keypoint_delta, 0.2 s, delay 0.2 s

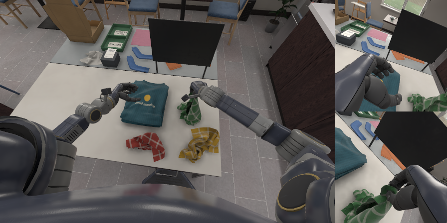R 139 637 438, -2 99 13, -16 -13 98, 0, tips 15 46 121, 20 58 125, 4 57 124, -13 54 122, -28 56 109. L -151 560 397, 79 57 25, 30 0 -95, 52, tips 15 -13 124, 21 -80 126, 4 -80 125, -12 -81 122, -28 -83 110. Base. Head 8 62. Camera 1681, 0 88 47, 100 0 0

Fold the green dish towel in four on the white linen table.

R500500501500500499500500499t503510495i500489496m500498499r500501500l500500500 L500500500501500496498500505t500500500i500500500m500501500r500500500l500501500 B500500500
